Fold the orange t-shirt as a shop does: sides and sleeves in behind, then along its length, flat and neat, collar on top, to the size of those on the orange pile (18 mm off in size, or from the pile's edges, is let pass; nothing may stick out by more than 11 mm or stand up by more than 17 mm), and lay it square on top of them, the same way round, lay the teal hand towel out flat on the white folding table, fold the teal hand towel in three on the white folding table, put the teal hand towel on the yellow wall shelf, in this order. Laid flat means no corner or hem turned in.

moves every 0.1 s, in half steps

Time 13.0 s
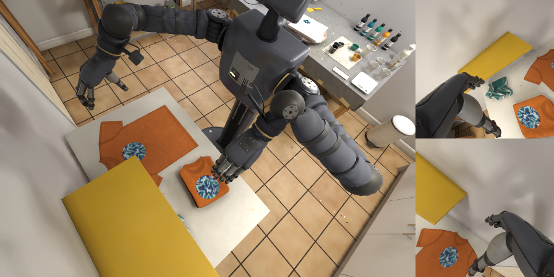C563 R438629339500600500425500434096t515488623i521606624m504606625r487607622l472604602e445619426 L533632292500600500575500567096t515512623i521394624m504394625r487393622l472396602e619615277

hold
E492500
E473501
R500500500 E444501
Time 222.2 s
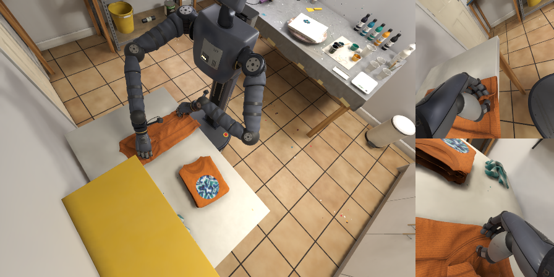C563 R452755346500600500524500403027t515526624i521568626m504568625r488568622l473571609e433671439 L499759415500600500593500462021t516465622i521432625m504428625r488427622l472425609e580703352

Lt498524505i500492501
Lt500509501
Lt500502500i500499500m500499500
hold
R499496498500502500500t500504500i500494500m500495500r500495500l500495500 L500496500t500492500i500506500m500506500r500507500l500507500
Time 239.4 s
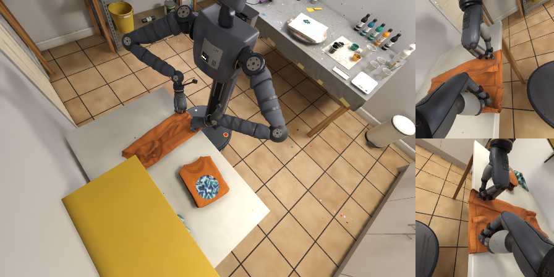C563 R494759420500600500524500403000t513548622i521552626m503546625r487547622l473549609e418689479 L517759391500600500594500465000t512451622i521454624m505448627r487453622l473451609e607685349

hold
hold
R500492500 L502492499
R500480500 L500480500
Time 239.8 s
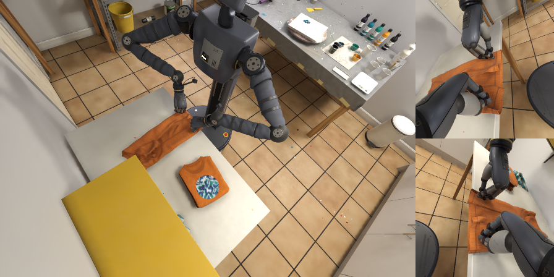C563 R494758420500600500524500403000t513548622i521552626m503546625r487547622l473549609e418689480 L517758391500600500594500465000t512451622i521454624m505448627r487453622l473451609e608685349

R499464498 L499462498
R497454497 L496452495
R492464491500502500500 L491464492500498500500
R485480486e492474494 L483480486
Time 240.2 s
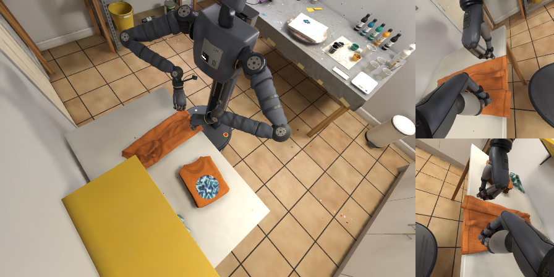C563 R493750419500600500523500403000t513548622i521552626m503546625r487547622l473549609e416684479 L516750390500600500594500466000t512451622i521454624m505448627r487453622l473451609e608681348

R475488474500504500500t502497501i500497499m501504500r500504500l500504500e492474494 L473490475500496500500t504495498i499502498m499505496r500496500l500496500e482490489
R466490464t501495501i501499500m501504501e492472497 L464492465500496500500t503498499i500501500m499504497
R458492455500504500500m501504501e492470497 L456494456500496500500t503498499i501501500m499503498
R451492447500504500500t500500499i500496499m500502500e492470497 L448494450500496500500t503497498i500504499m500504498
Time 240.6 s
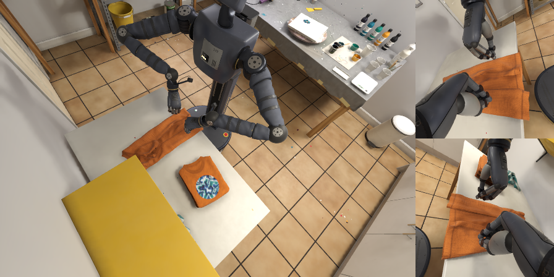C563 R485747410500600500520500402000t515543623i522553626m504549625r487551622l473553609e415678478 L508748382500600500595500469000t512452622i523450626m503447627r488449622l473447609e603680345

R444494442500504500500m500501500e493466492 L442496442500496500500t502503501i500501500m500502499
R439494436500504500500t500503499e495466488 L436496439500496500500t501504501i500499500
R435494432e498466483 L431496433i500499500
R433496429500504500500m500499500e500468479 L428496430498496501500t501502500
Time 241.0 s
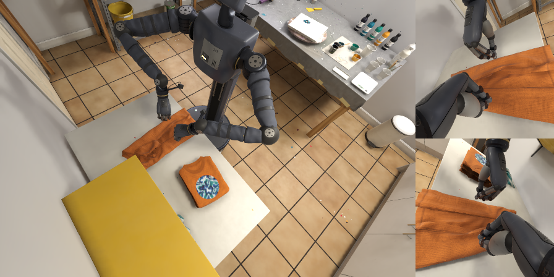C563 R473746398500600500518500402000t514543623i522552626m504550625r487551622l473553609e414671475 L495747370501600500596499471000t512454622i522452625m503448626r487449622l473447609e592679342

R431496424e502470475 L427496428i501498501
R430496423498504501500e505470469 L426498427500496500500
R430496423498504501500e510474462 L426498427500496500500
R431498424500504500500e513476460 L427498428498496501500
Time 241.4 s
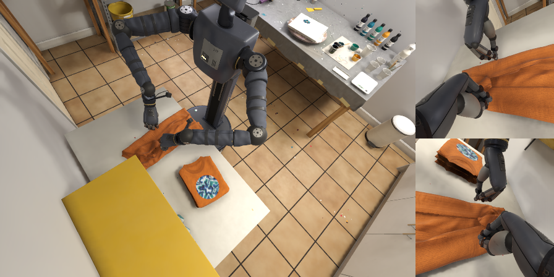C563 R455746379500600500515500401000t514543623i522552626m504549625r487551622l473553609e415664468 L477747352501600500596499474000t512454621i523451625m503448626r487449622l473447609e578679341

R434498427500504500500e516482457 L430498431498496501500
R437498430e517486459 L434498433498496501500
R441500435498504501500e518496460 L438500438498496501500
R446504438e519508464 L440504441
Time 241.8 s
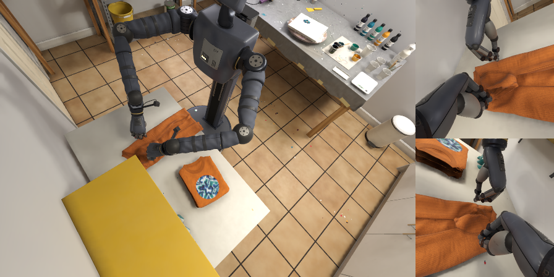C563 R442746364500600500512500401000t514543623i522552626m504549625r487551622l473553609e419661458 L462747338500600500597500476000t512454621i523451625m503448626r487449622l473447609e563681342

R450518440t500502499e524530461 L443518444500498500500
R454536442e530548461 L450534448
R470548460 L467546465
R487548482 L486548483
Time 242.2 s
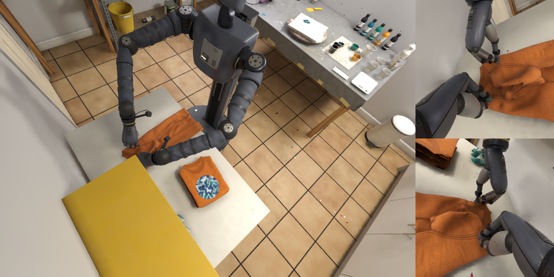C563 R434754354500600500512500401000t514543623i522551626m504549625r487551622l473553609e424670450 L453754329500600501597500477000t512454621i523450625m503448626r487449622l473447609e547685349

R498538494 L499538496
R502524499t501509497i499493498m501494499r500496500l500496500 L502524499t502496498i499505498m501506498r500504500l500504500
R500512500t503523490i498486494m501491497 L502514499t504482492i498513495m501510496
Rt505535481i497479490m501488494 Lt506470483i497519490m502513493
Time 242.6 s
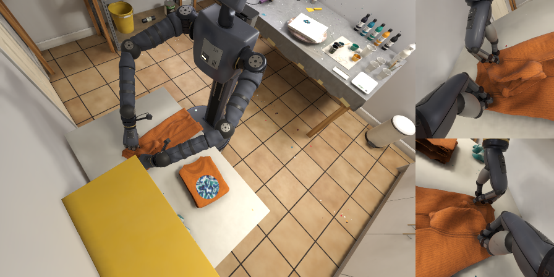C563 R434758354500600500512500401000t514546623i523550626m504547626r487547622l472549609e426675449 L453759329500600501597500477000t513452620i524456623m502451626r487452622l472450609e545689351

Rt505535480i496479489m501489493 Lt506469483i495515492
Lt505474485
Rt506532481i497478489m500488493 Li498516492
hold
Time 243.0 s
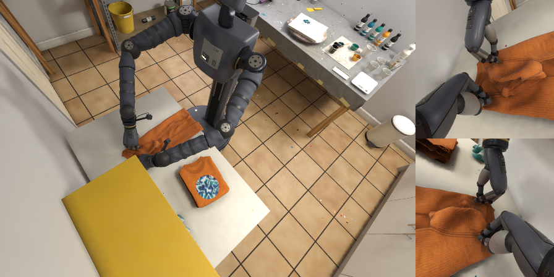C563 R434758354499600500512500401000t514548622i522550626m505548626r487547622l472549609e426675449 L453759329500600500597500477000t512446619i521454624m502451626r487453622l472451609e545689351

R498500501 Lt507477486i498518490m503512493
R497500505i497478489
R492500509
R491502514
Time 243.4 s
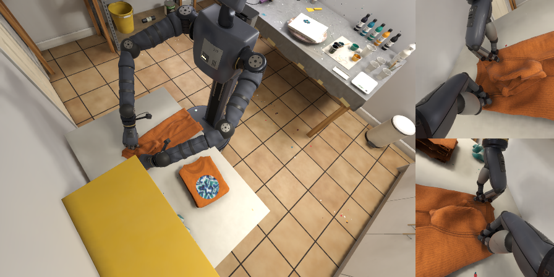C563 R433758355499600500512500401000t513550622i522550626m503548626r487547622l472549609e426675450 L453759329500600500597500477000t513446619i521455623m502451626r487453622l472451609e545689351

R491502514
R489502515
R489500515
R489500515
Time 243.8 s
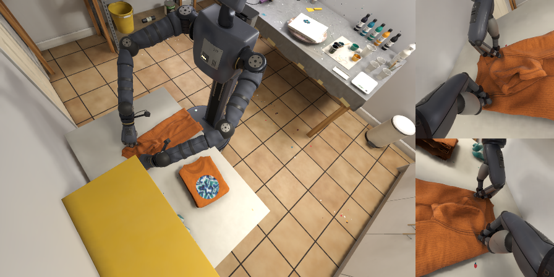C563 R431758358500600500512500401000t513550622i522550626m503548626r487547622l472549609e424675453 L453759329500600500597500477000t513446619i521455623m502451626r487453622l472451609e545689351

R489500515
R489500515e492492512
R491500514e492492509
R491500511
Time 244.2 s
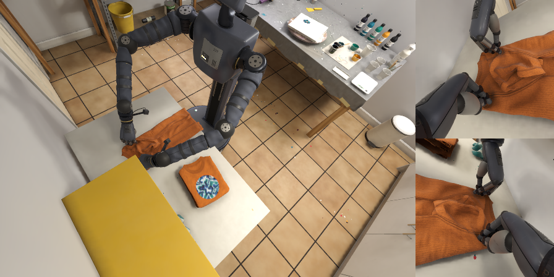C563 R428758361499600500512500401000t513550622i522550626m503548626r487547622l472549609e422674456 L453759329500600500597500477000t513446619i521455623m502451626r487453622l472451609e545689351

R494502508
hold
R501502502
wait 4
R500500500
R500498500 L500498500
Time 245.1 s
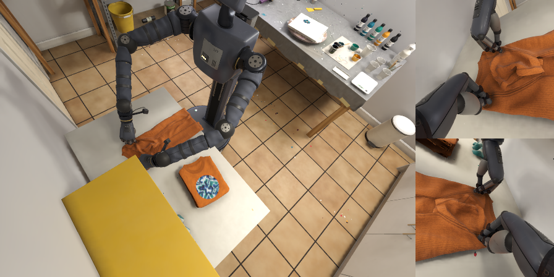C563 R428758362500600500512500401000t513550622i522550626m503548626r487547622l472549609e421674457 L453759329500600500597500477000t513446619i521455623m502451626r487453622l472451609e545689351

R503490503 L498492501
R507480508 L494480505
R515466514 L492466512
R525462523 L487464519i498516491
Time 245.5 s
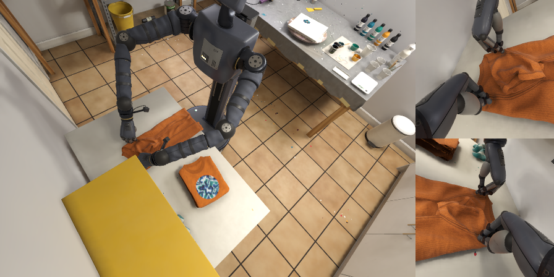C563 R429754364499600500512500401000t513550622i522550626m503548626r487547622l472549609e420670458 L452755330500600500597500477000t513446619i521456623m502451626r487453622l472451609e546687350

R537478534 L481476527
R548494543e487472522 L473488536
R556502549e489484520 L470496542
R559504552t502493503i499500500m501503500r500504500l500503500e486500533 L469498543t505486492i499509495m502507495r500496500l500496500
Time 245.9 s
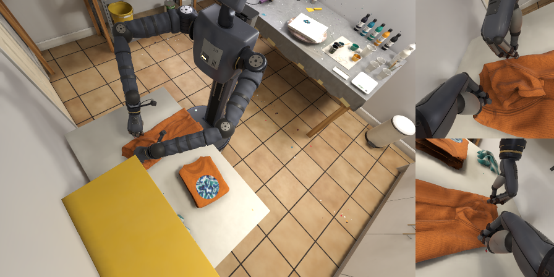C563 R439752372499600500512500401000t513550622i522550626m503548626r487547622l472549609e417664463 L447752337500600500597500477000t513445619i521455623m502451626r487453622l472451609e543685350

R557506551t501492502i500501500l500504500e489516530 L472498541
R548510543 L475504535i500510495
R536526532t500501499i500495499m500500499 L481524527t505489494i502508497m503508496
R527536522t500500499i500496499 L486536517t504497498i503502500m503506497
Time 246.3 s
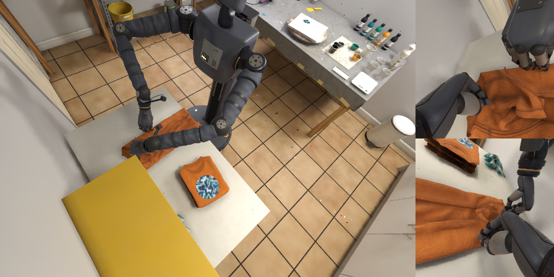C563 R450755382499600500512500401000t514547622i523553626m504549625r487551622l472553609e415669469 L441754345500600500597500477000t512445618i520457622m502448626r487449622l472447609e539686353

R512532511t500501500i499494499m500496500r500496500l500496500 L494532508t502504502i503498502m502503499
R503520503t502515494i497487495m501492498 L498520501t500499500i498503499m501507498r500504500l500504500e494504505
R500508500t504528485i496480491m502489495 Lt502486493i497511495m501511496
R501504502t506533480i497479489m502489493 Lt504476485i496517491m502513493
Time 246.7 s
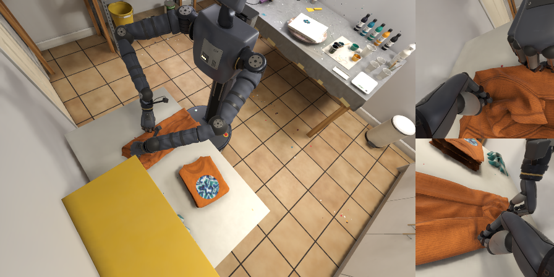C563 R452759383500600500512500401000t513548622i522549625m503547626r487547622l472549609e415673470 L440758346500600500597500477000t513446619i521453624m502450626r487452622l472450609e537688355

Rt507532481i497479489 L500500500i499519490
Rt507530482 Lt508478486
Li500517491
R501498502 L501496502t507478487i499517491
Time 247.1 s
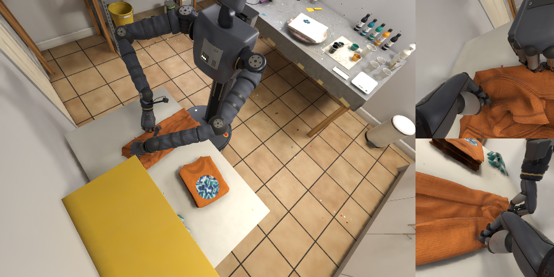C563 R452759383500600500512500401000t513550621i521548625m503548626r487547622l472549609e415673470 L440758346500600500597500477000t512445618i520455624m502450626r487453622l472451609e537688355

R503492503 L503488503
R505480506 L505478503
R512464511 L509466508
R521466518 L516466512
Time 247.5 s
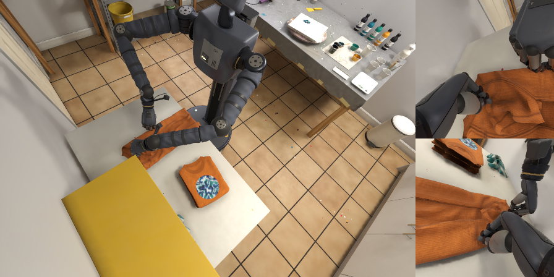C563 R454754385500600500512500401000t513551621i521548625m503548626r487547622l472549609e415671472 L442753348500600500597500477000t513444619i521455624m503450626r487453622l472451609e540686352

R531480529 L523480520
R538494538e496506520 L529496525
R547500544t502498501i500499500m501499499r500502500l500501500 L535500531
R548502546t501496501i501500500m501501499r500504500l500504500 L536500532t503500501i499503499m502504497r500496500l500497500
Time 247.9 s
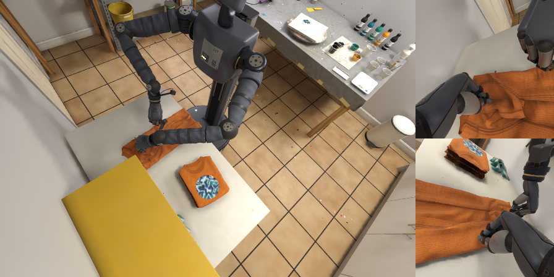C563 R463752394500600500512500401000t513549622i522551626m503549626r487548622l472549609e414672476 L448751353500600500597500477000t513445619i521454624m503450626r487453622l472451609e547683348

R545502543t501495500i501500500m500501499 L533502529t503501501i499502499m502503497l500496500
R536512532t500496500m500501500 L527512522t502508504i501499499m501501498
R524530521t500498500 L519532515t501505502i501502498m501503498e510510499
R513538512t500498501 L509538508t502502501i500506497m501507498r500504500l500503500e503510503
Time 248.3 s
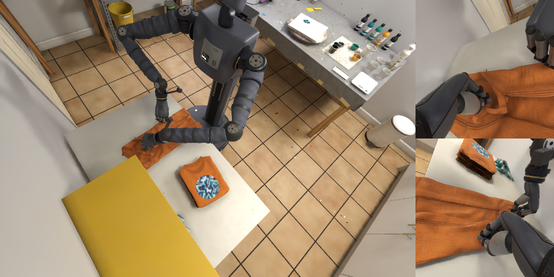C563 R469755400499600500512500401000t514547621i523550626m504549625r487551622l472553609e414678479 L454755357500600500597500477000t514446620i522452625m503449626r487449622l472447609e553684346

R505528506i500499499m500499500r500498500l500499500 L503526503t503490495i498512494m501510496l500504500
R501514502t502511496i499491497m500493498r500496500l500496500 L501514502t505478486i496518490m502513493
R500506500t504524488i497484493m501490496 Lt505475484m502512493
Rt505531481i496481490m502488494 Lt506477485i495514492
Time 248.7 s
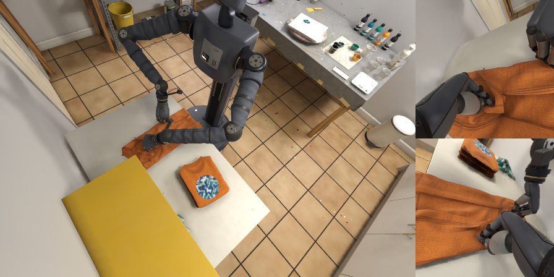C563 R470759400500600500512500401000t512550621i520548625m502548626r487547622l472549609e415681479 L454758358500600500597500477000t514444618i521457623m504451626r488453622l472451609e552685347

Rt506529482m503489494 Li497515492
Ri500481490 Lt505479487
Rt507529483i498481490m502487493 Lm500512493
R500496503t506522488i499487493m501493495r500504500l499504501 L499494498t504486492i498510495m500508495r500496500l499497501
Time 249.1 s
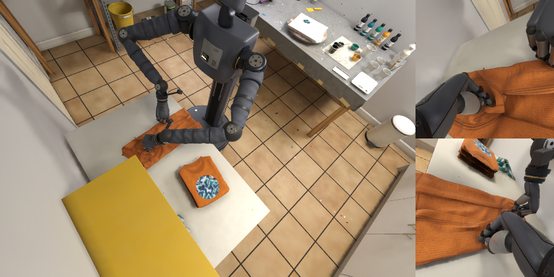C563 R470759400499600500512500401000t513551621i521547625m503548626r487547622l472549609e415681479 L454758358500600500597500477000t514443618i521456623m505451626r488453622l472451609e552685347

R498486501t503499499i500506501m500506499r499515502l498513501 L500486497t502508502i500495501m499494499r499486502l498487501
R495466497t502475504i501521502m500520500r499523500l499519501e493472498 L501468492t501529506i501476503m500485500r500477500l499480501
R489448494t502469504i501522500m500517500r500517500l501519500e489456499 L499452487t502530506i502475502m500483500r500482500l501480500
R485452489500504500500t502473504i500517500r501508499l501510499 L497456481500496500500t502531507i500474503r501492499l502488499
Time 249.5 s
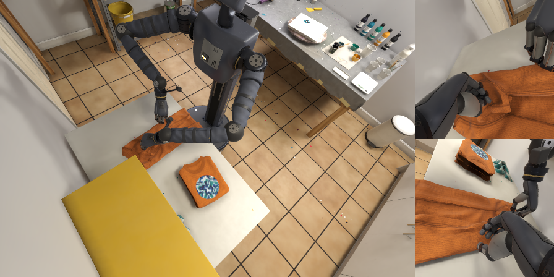C563 R468751399500600500512500401024t515528624i522568626m503566626r487568622l471570610e414676479 L454751355500600500597500477000t514443615i521454619m504444622r487432622l471429610e553682345

R481472485500510500500m501508500r501505499l501507499 L499474477500492500500t501535509i501475506m500489502r500495499l502494499
R475486477502514499500l501504499 L496486474500488500500t500535509i502475508m500488503
R471494472502514499500i499501500r500503500 L495494473500484500500t499535509m500488503r500497500
R467494468500516500500 L493496471500484500500m500487504
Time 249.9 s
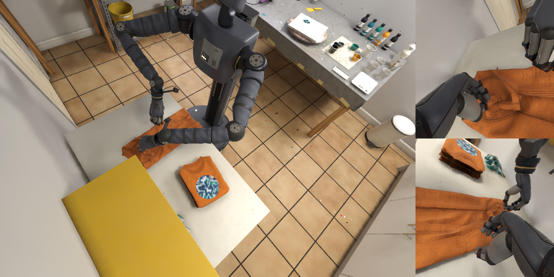C563 R462748394500600500502500400035t515522624i521572625m504572626r488572622l473574609e413673478 L453748350500600500599500487015t512466621i522437625m503435624r487428621l473426609e554680344

R461494465498516501500 L495496470500484500500t501525505i502481505m501490502
R456496459500516500500e503492482 L494494468500484500500t501507501i500495501
R452496454500516500500e503490479 L492496467500484500500i499498500
R445496449500516500500e504492478 L491498465498484501500i499500499
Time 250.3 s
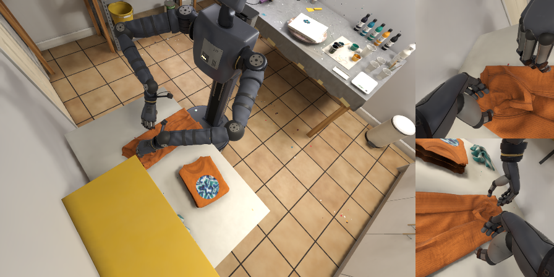C563 R452747385500600500489500401035t515522624i521572625m504572626r488572622l473575609e414672474 L451747343500600501600500499036t513479623i522428627m504428625r488428622l473426609e553679344

R440498446500516500500e506492473 L491498463498484501500t501500501i499500499
R437498440498516501500e508490469 L491496463500484500500
R434498436498516501500 L490496461500484500500
R427498431500516500500 L489498460500484500500t501499501i499500500
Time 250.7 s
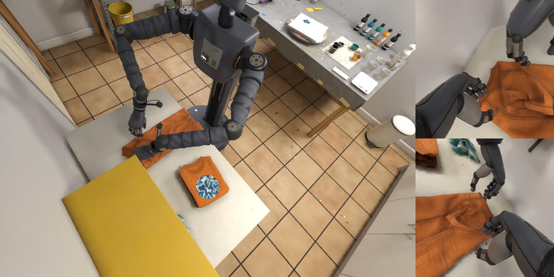C563 R440747373500600500479500402035t515522624i521572625m504572626r488572622l473575609e416670467 L449746335500600500600500510036t514479624i522428626m504428625r488428622l473426609e550679345

R423500427500516500500 L489500457500484500500
R425500430498514501500 L489500460499486498500
R432500434498512501500e526504448 L488500462499488498500
R445498449498510501500e523500456 L491500471498490501500
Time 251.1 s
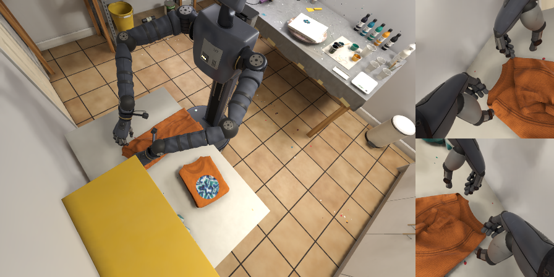C563 R422747357501600500467500405035t515522624i521572625m504572626r488572622l473575609e421671457 L447747325500600500598499521035t515478625i521428626m504428625r488428622l473426609e546679347

R465498466498506501500 L496500483498494501500
R483500483498504501500 L499500490500496500500
hold
hold
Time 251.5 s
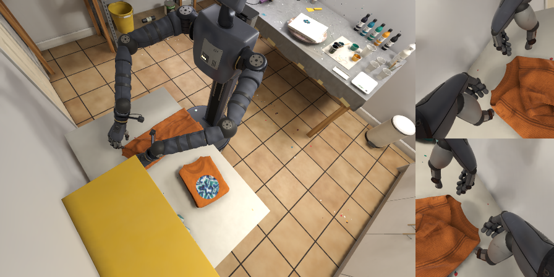C563 R419747353500600500465500406035t515522624i521572625m504572626r488572622l473575609e423671452 L446747324500600500597500524035t515478625i521428626m504428625r488428622l473426609e545679347

hold
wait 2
R500502500t500499500i500501500m500501500r500501500l500501500 L500502500t500501500i500499500m500499500r500499500l500498500
R499506498 L498504501
R499510496 L496510501l500499500
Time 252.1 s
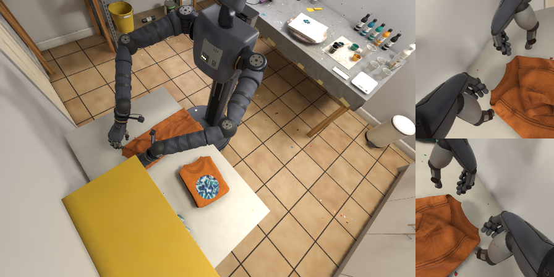C563 R419747353500600500465500406037t515521624i521573625m504573626r487573622l473575609e423672452 L446747324500600500597500524037t514479625i521427626m504427625r488427622l473424610e545680348

R499516493 L494516500
R499520490 L494520500
R499524490 L496524498
R499524493 L497526497
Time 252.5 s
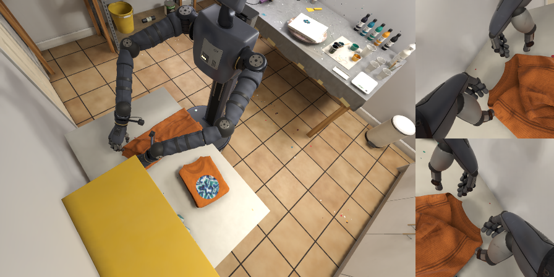C563 R418752352500600500465500406037t515521624i521573625m504573626r487573622l473575609e426675450 L445751324500600500597500524037t514479625i521427626m504427625r488427622l473424610e542682349

R499524496 L497524500
R499524498 L497522500e491506508
R500526500 L500524500e491506508
R500522500 L500522500
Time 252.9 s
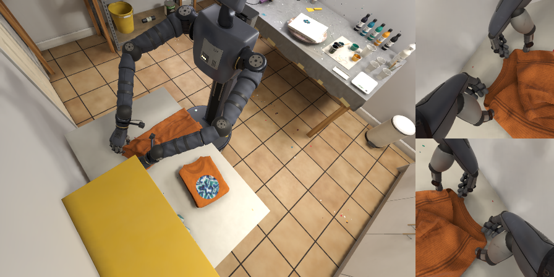C563 R418757351500600500465500406037t515521624i521573625m504573626r487573622l473575609e428678448 L445757323500600500597500524037t514479625i521427626m504427625r488427622l473424610e540684351

R500520500 L501520502
R500514500 L500514500
R500508500 L500508500
hold
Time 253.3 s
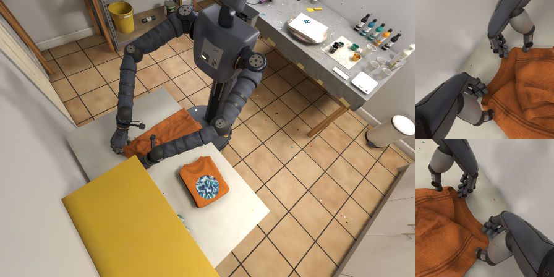C563 R418759351500600500465499406037t515521624i521573625m504573626r487573622l473575609e429680448 L444759324500600500597500524037t514479625i521427626m504427625r488427622l473424610e539686353

Rt500499501 Lt501501499i500500499
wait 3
Rt501499500 Li500499500r500502500l500502500
Rt501504500i500496500m500495500r500496500l500495500 Lt501493499i500503500m500502499r500505500l500505500
R500510503t500505500i500495500m500494500r500495500 Lt502480496i500509499m500506499
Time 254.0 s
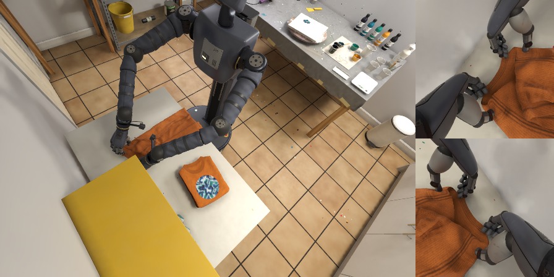C563 R418759351500600500465500406036t515521624i521572625m504572626r488572622l472574609e429680448 L444760324500600500597500524036t515478624i521427625m504428625r488429622l473427610e539686353

R503510503i500495500m500494500r500495500l500495500 L501504502t503468490i500516496m500509497
R503510503t501505500i500495500m500494500r500495500l500495500 L504504502t503468487i499519495m500511497r500503500l500503500
R501510504t501506500i500495500m500494500r500495500l500495500 L504504502t502478491i499515496m500510498r500505500l500505500
R501510504i500494500m500494500r500495500l500495500 Li499513497m500508499r500506500l500506500
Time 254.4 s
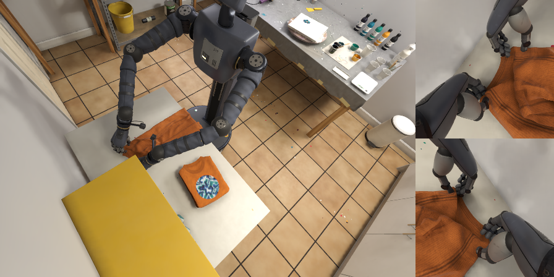C563 R419759351500600500465500406025t514524625i521565626m504564626r488565622l472567609e428680448 L445760324500600500597500524000t517452617i520438623m504439622r488434622l473432610e540686352

R503510503t501506500i500494500m500494500r500495500l500495500 L501502502t502486493i500515495m500507499r500506500l500506500
Rt501507500i500494500m500494500r500495500l500495500 L501502502t502484492i500517494m501508498r500506500l500506500
R503510503t502507500i500494500m500494500r500495500l500495500 L503504500t502483491i500518494m501508498l500505500
R503510503t502503499i500494499m500494499r500495500l500495500 L503504500t502482491m500509497r500503500
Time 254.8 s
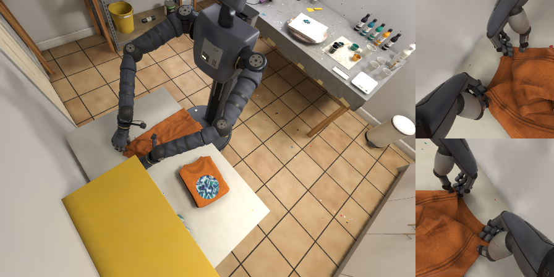C563 R419759352500600500465500406013t513529625i521558626m504556626r488559622l472561609e428679449 L446760325500600500597500524000t517452618i521439624m504441624r488441622l472439610e541686352

R503510503i500494499m500493499r500494500l500495500 L503504503t502481490i499519493r500503500l500503500
R503510503i500495500m500494500r500494500l500495500 L503504503i498520492m500509496
Rt502500500i500496500m500495500r500494500l500495500 L503504503t502480489m501509497r500503500l500503500
R504508502i500495499m500495499r500494500l501495500 Li499521492
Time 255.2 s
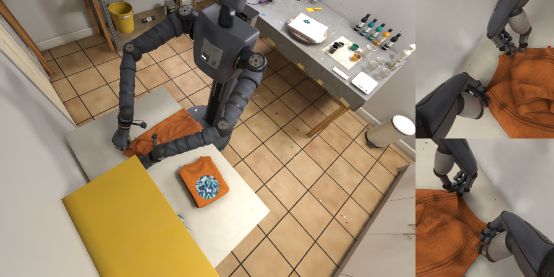C563 R420759352500600500465499406005t513530624i521551626m504550626r487552622l472554609e427679449 L446760325500600500597500524000t517451619i519438625m503443624r487445622l472442610e542686351

R505508503t502506499m500497498r500495500l501495500 L503504500
Rt504521494i499490496m501494497 Lt503479488i501522491m501509496r500501500
Rt506533486i498484492m501491495 Lm501510496l500501500
Rt506536483i498482491m501489494l500499500 Li499522491r500501500
